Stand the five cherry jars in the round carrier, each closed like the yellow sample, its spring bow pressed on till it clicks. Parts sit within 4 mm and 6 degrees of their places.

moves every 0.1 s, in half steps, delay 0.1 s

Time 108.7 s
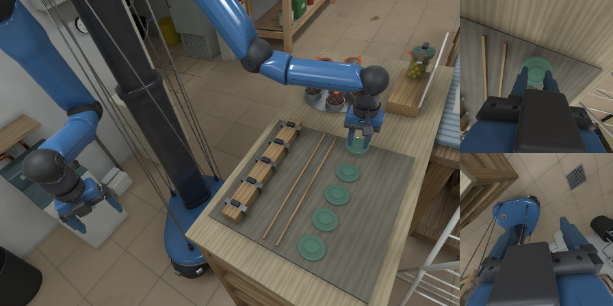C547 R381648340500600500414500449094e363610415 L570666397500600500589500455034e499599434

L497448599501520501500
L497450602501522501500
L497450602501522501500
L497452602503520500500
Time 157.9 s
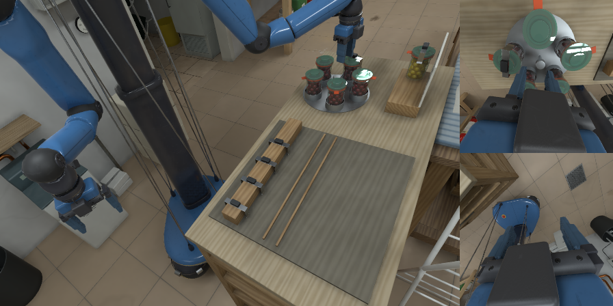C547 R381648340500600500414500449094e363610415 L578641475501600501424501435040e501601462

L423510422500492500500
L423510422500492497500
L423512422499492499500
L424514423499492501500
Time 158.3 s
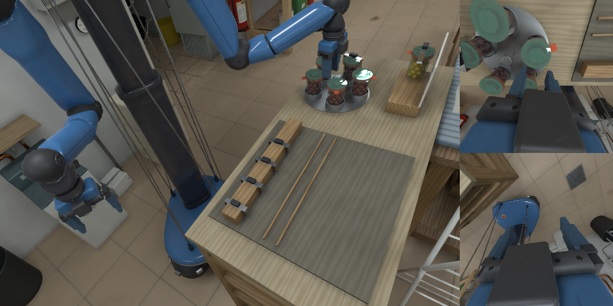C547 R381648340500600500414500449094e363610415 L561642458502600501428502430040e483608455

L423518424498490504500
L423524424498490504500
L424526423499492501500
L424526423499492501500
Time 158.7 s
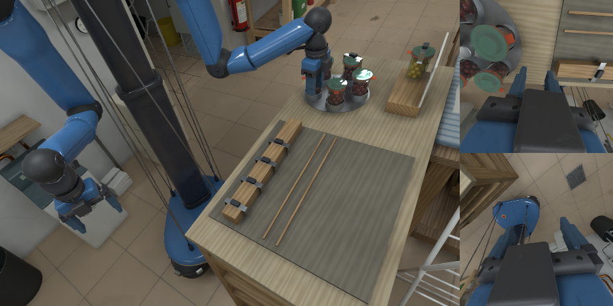C547 R381648340500600500414500449094e363610415 L546645444501600501433501426040e468610453

L424528426499492501500
L426528424499492501500
L426528424499492501500
L427526426499492501500
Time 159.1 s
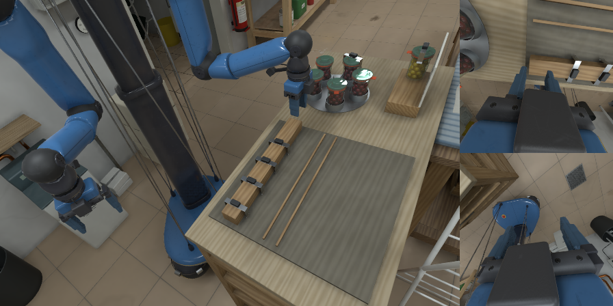C547 R381648340500600500414500449094e363610415 L527652425500600501438501422040e456611456

L435524435499492501500
L445522445499494501500
L460522461
L477520475497498500500
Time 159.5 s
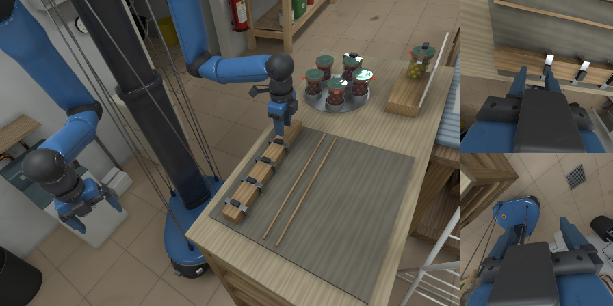C547 R381648340500600500414500449094e363610415 L515656412500600501442501419040e452611460

L489516488
L496510496
hold
hold
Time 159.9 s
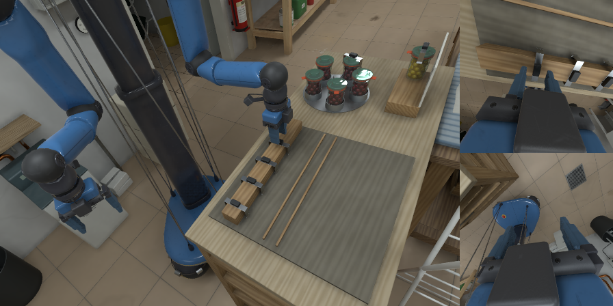C547 R381648340500600500414500449094e363610415 L510660407500600500443500418040e452610462

hold
L499510499
L499520499
L499520499
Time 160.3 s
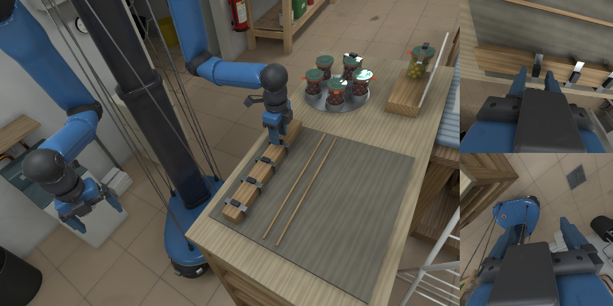C547 R381648340500600500414500449094e363610415 L510662407500600500443500418040e452610462

L500516500500500500460
L500512500
L500508500
hold
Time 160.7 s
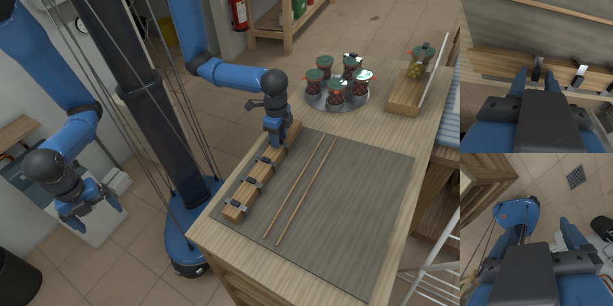C547 R381648340500600500414500449094e363610415 L510665407500600500443500418040e452610462

hold
hold
hold
hold
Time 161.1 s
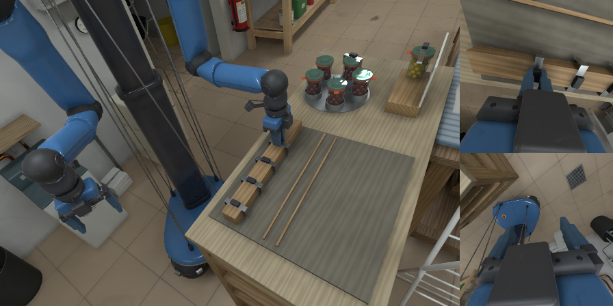C547 R381648340500600500414500449094e363610415 L510666407500600500443500418015e452610462

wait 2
L501484501
L503462506500498500500
L509438516500494500500
L519424532499490499500
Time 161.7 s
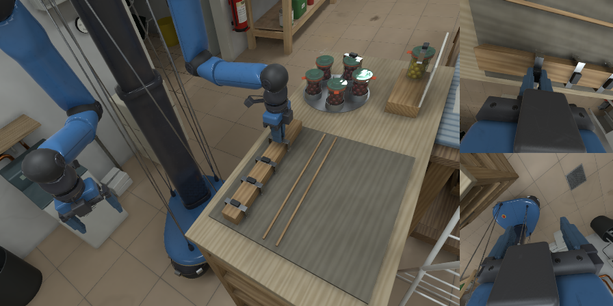C547 R381648340500600500414500449094e363610415 L510662408500600500444500417015e451610462

L533428555499484499500
L545444573499480496500
L552462583500476494500
L554474589500474494500
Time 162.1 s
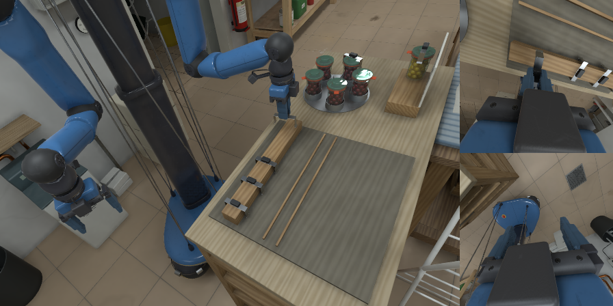C547 R381648340500600500414500449094e363610415 L518646421503600498455499411015e450610460

L556480591500474494500
L556482591502474493500
L556482591502472493500
L556482591502472493500
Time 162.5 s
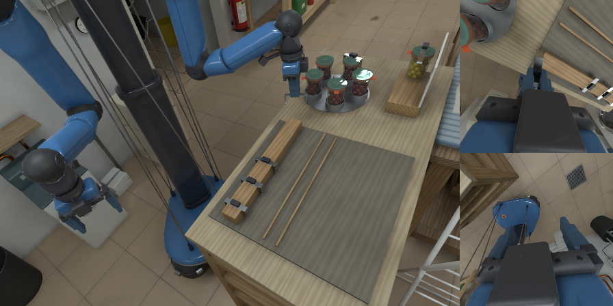C547 R381648340500600500414500449094e363610415 L529642438507600498471500404015e452611456

L557482592502472493500
L557482592503474494500
L557484592503474494500
L558486591503472497500
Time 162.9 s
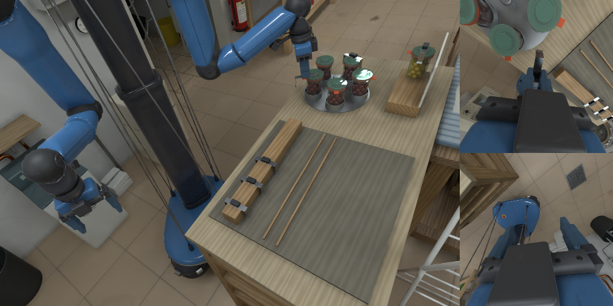C547 R381648340500600500414500449094e363610415 L542638460512599500494501400015e461611455

L560488592501472499500
L561492591500472500500
L561494591500472503500
L561496591500474506500
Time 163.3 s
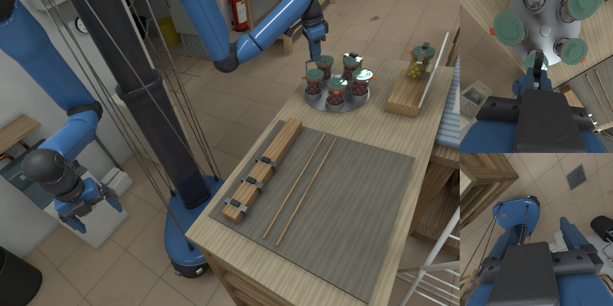C547 R381648340500600500414500449094e363610415 L555635480511599502515501401015e476609459

L553504582498476504500
L545510568498480504500
L531516545498488504500
L518520525498494504500
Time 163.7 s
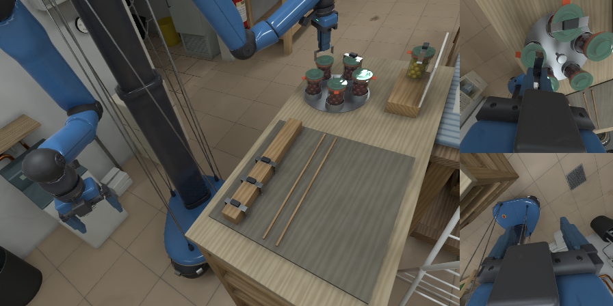C547 R381648340500600500414500449094e363610415 L566637496507600502531500405015e491605467

L507518510498496504500
L503510503
L500504500
hold
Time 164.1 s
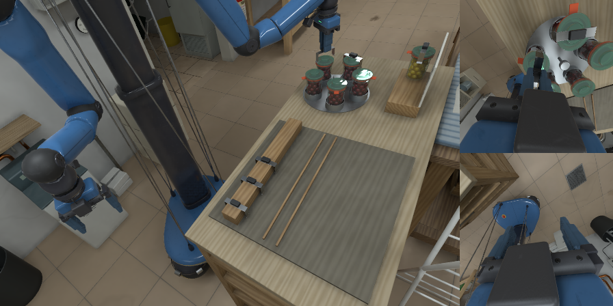C547 R381648340500600500414500449094e363610415 L568640498504600501533500406015e494603469

hold
L501510501498500504500
L501522501497500508500
L501530501
L501532501
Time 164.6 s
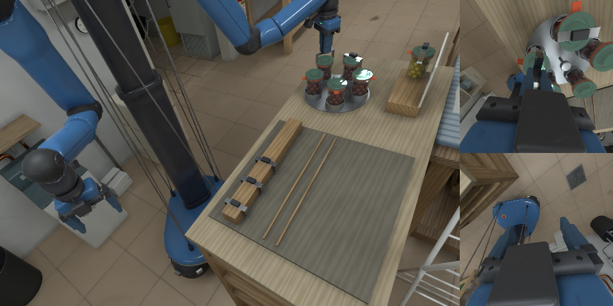C547 R381648340500600500414500449094e363610415 L568642498502600501533500406015e495602469

L500532500
L500530500500500500500
L499526499
L500530500
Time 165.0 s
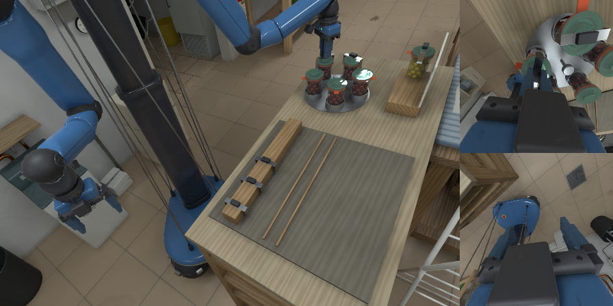C547 R380648340500600500414500449094e363609415 L568647499501600500533500406015e495602469

L500530500
hold
L499520499
L499510499
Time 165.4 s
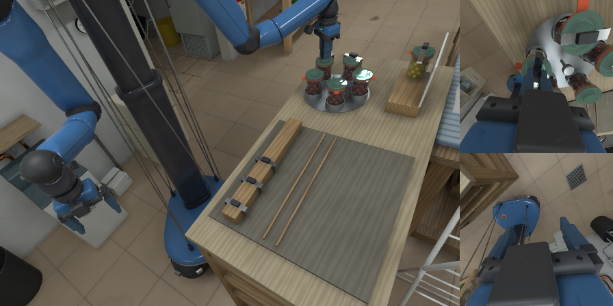C547 R380648340501600500414500449094e363609415 L568648499502600501533500406015e495602469

L500500500
L499492499
L499490499
L499488499
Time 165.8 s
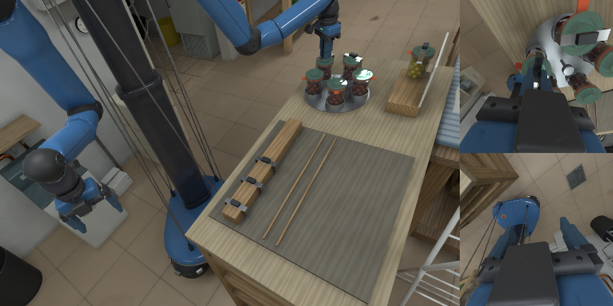C547 R381648340500600500414500449094e363610415 L568647499500600500533500406015e495603469

hold
hold
hold
hold
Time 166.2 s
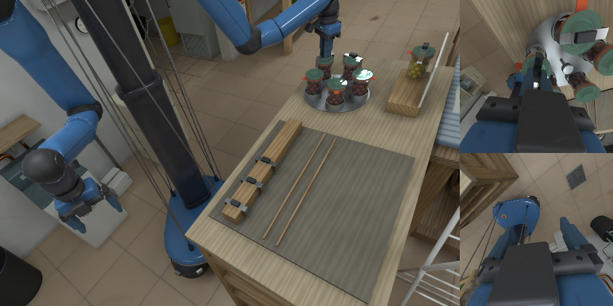C547 R381648340500600500414500449094e363610415 L568646498500600500533500406015e495602469

L500502500
L500506500500500500525
L499504501
hold
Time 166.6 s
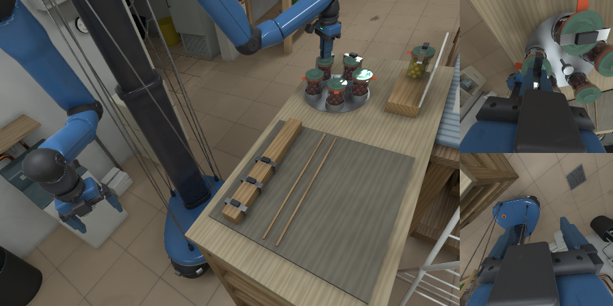C547 R381648340500600500414500449094e363610415 L568647498500600500533500406015e495602469

hold
hold
hold
hold
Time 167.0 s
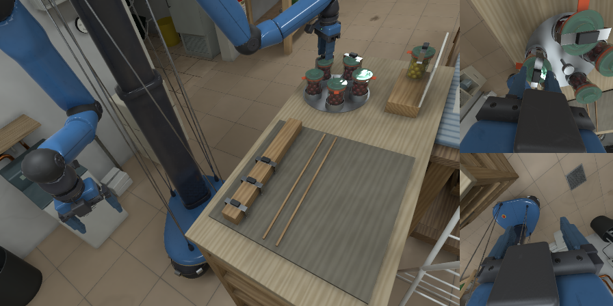C547 R381648340500600500414500449094e363610415 L568647499500600500533500406040e495602469

L499500499
hold
hold
hold
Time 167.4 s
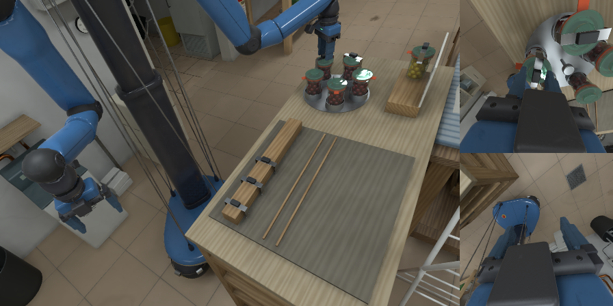C547 R381648340500600500414500449094e363610415 L568648498500600500533500406040e495602469

L499484496500502500500
L493468487500504500500
L477464464501508499500
L459470440500514497500
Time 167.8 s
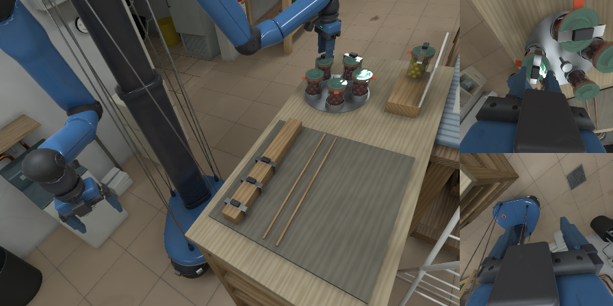C547 R381648340500600500414500449094e363610415 L568644497500600500532500405040e495603469

L447486418500520497500
L442504409502522496500
L440514408500522497500
L440518408500524500500
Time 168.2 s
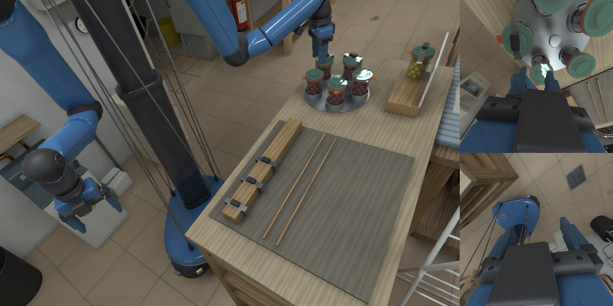C547 R381648340500600500414500449094e363610415 L557641481503600501519501402040e482608461

L440520408500524503500
L440520408498522504500
L440518408498522504500
L440518408498522504500
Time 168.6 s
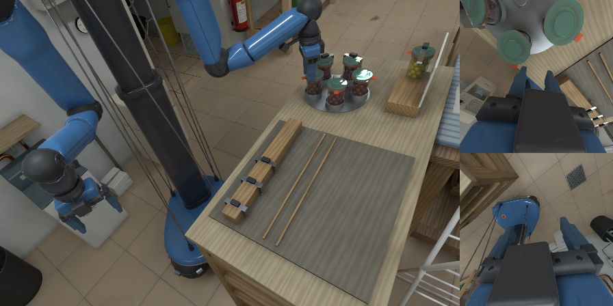C547 R381648340500600500414500449094e363610415 L544645461503600501502501400040e467611455

L440518408498522504500
L440518408498524504500
L440518408499524501500
L440518408499522501500
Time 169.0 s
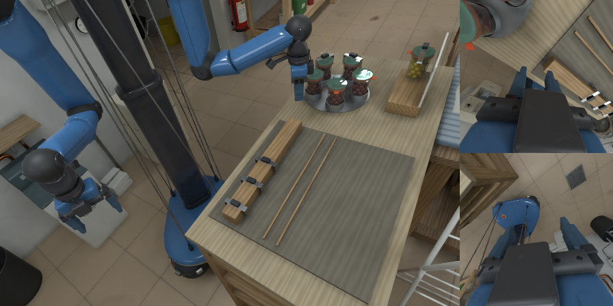C547 R381648340500600500414500449094e363610415 L531648441500600501484501401040e455611456

L440518408499522501500
L440518408497522500500
L440518408497522500500
L440518408499524501500
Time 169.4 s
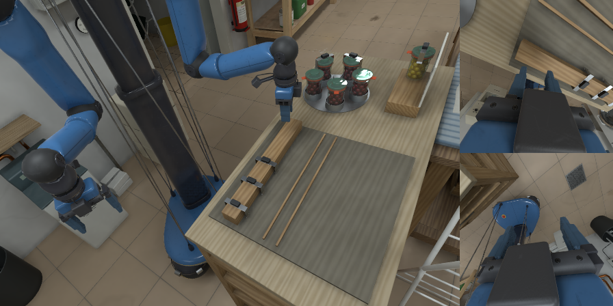C547 R381648340500600500414500449094e363610415 L518652421501600501468501405040e450610460

L442518407499524501500
L443518408499522501500
L448516419499520501500
L457516431499516501500
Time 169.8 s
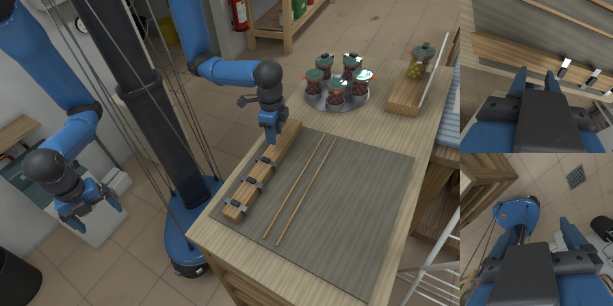C547 R381648340500600500414500449094e363610415 L505656401501600501452501412040e454611461

L469516450499512501500
L480516467499508501500
L491514484
L497510494
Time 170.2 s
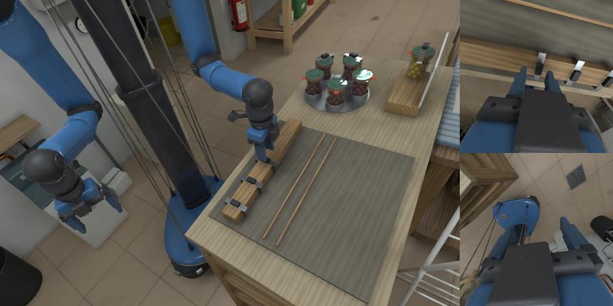C547 R381648340500600500414500449094e363610415 L497659389500600501444501417040e457611457

hold
hold
hold
L499510501
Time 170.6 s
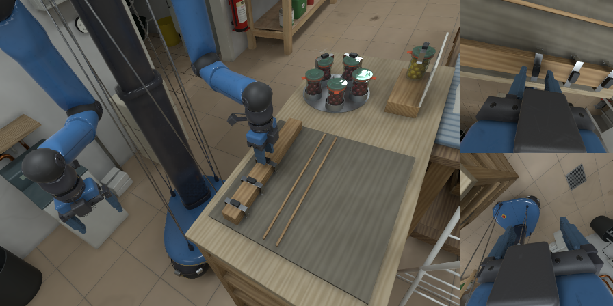C547 R381648340500600500414500449094e363610415 L497661389500600500443500418040e458611457

L499518501
L500520500
L500516500499500501460
L500512500
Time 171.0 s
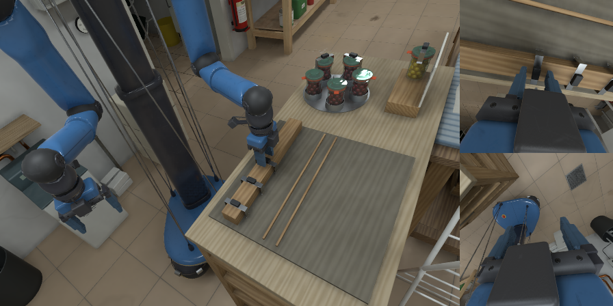C547 R381648340500600500414500449094e363610415 L497664389500600500443500418040e457611458

L500508500
hold
hold
hold
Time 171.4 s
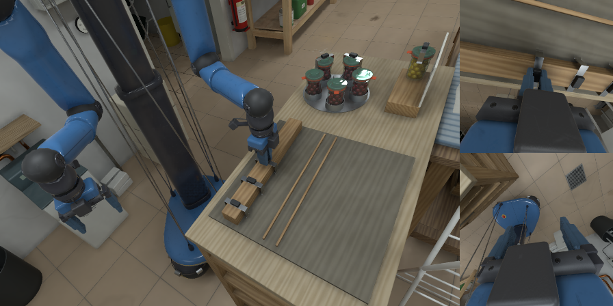C547 R381648340500600500414500449094e363610415 L497666389499600500443500418015e457611458

L501484501
L506464506500498500500
L519442515500492500500
L533430526501484499500
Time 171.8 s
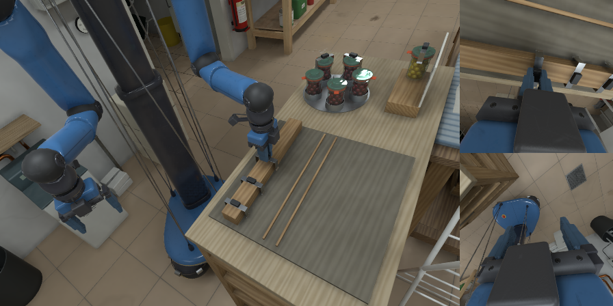C547 R381648340500600500414500449094e363610415 L498660390499600500445499417015e457611458

L553436541501476499500
L567452553500468500500
L573466560499464499500
L576476563499464496500
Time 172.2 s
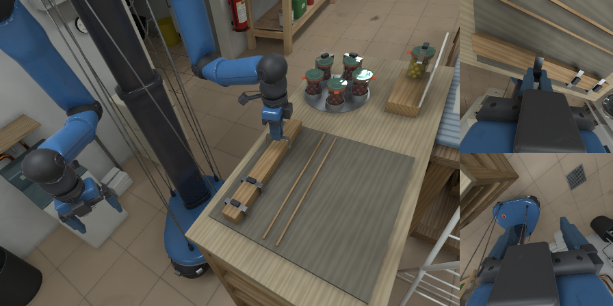C547 R381648340500600500414500449094e363610415 L510648399500600499462499407015e458611456

L576482563499464496500
L576484563499464496500
L576484563500464494500
L576484563499462493500
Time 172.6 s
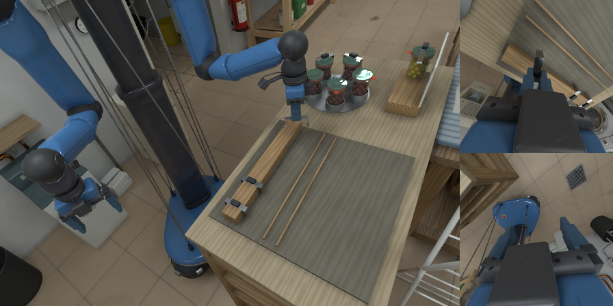C547 R381648340500600500414500449094e363610415 L525644411502600497485498401015e460611454

L576484563497462494500
L576484563499464496500
L578484561499464496500
L578484561500464497500
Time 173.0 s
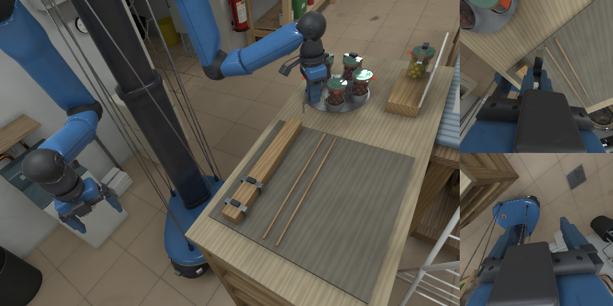C547 R381648340500600500414500449094e363610415 L543640426507600497516496401015e467611452

L578484561501464499500
L578486561501464499500
L578488561500462500500
L579488560500464503500
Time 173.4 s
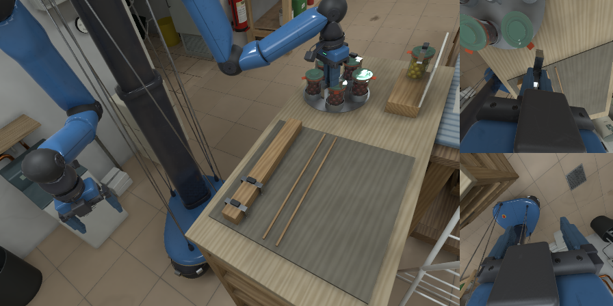C547 R381648340500600500414500449094e363610415 L560637440508600499543495410015e480608451

L579490560498464504500
L579492560498464504500
L578494561500464506500
L575496559501466504500
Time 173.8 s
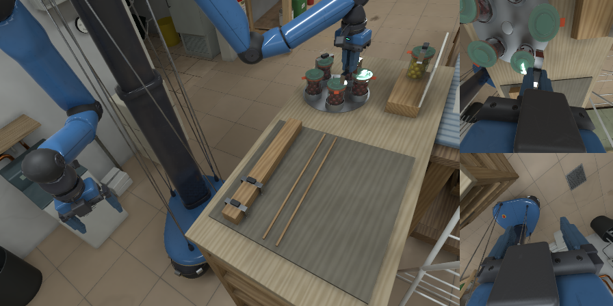C547 R381648340500600500414500449094e363610415 L578635453504600499566497425015e497603454

L567502553501470504500
L554510542500474506500
L536518526500482503500
L519520515500492500500
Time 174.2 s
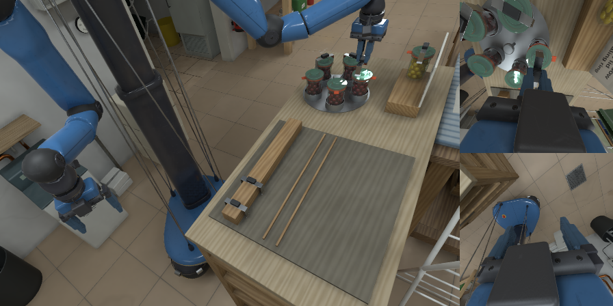C547 R381648340500600500414500449094e363610415 L592637464499600500581500441015e512594458

L507516504
L501508499
L499504499
hold
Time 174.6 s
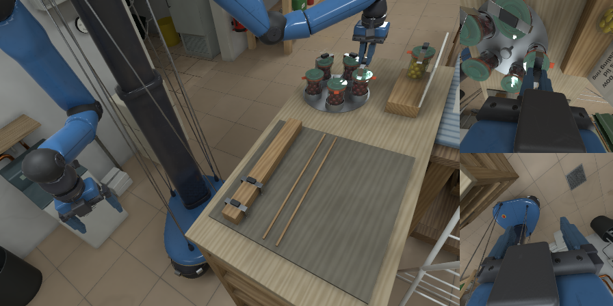C547 R381648340500600500414500449094e363610415 L593640465500600500582500443015e514592459

hold
L499512499500498500500
L497524497
L499532499
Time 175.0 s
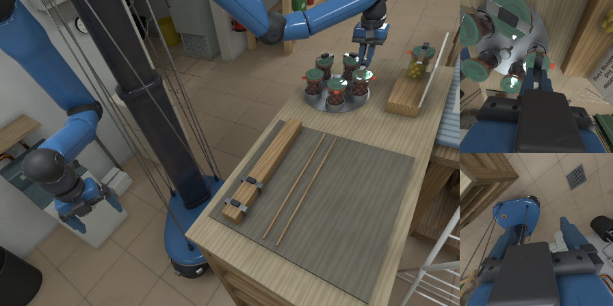C547 R381648340500600500414500449094e363610415 L593642465500600500582500443015e514592459

L500534500
L500532500
L499526499
L499526499
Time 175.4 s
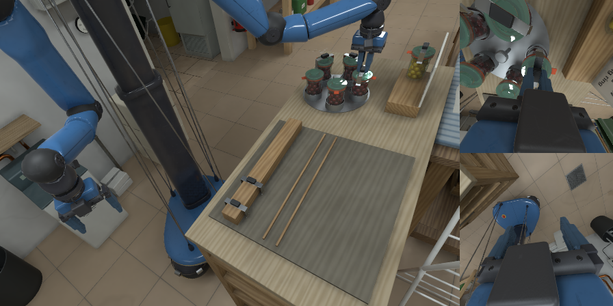C547 R381648340500600500414500449094e363610415 L593648465500600500582500443015e514593459

L499530499
hold
hold
L499522499
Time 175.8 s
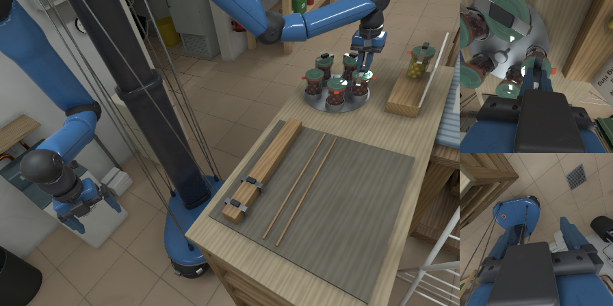C547 R380648340501600500414500449094e363609415 L593648465501600500582499443015e514592459

L497510500
L499502499
L499494499
L497490500
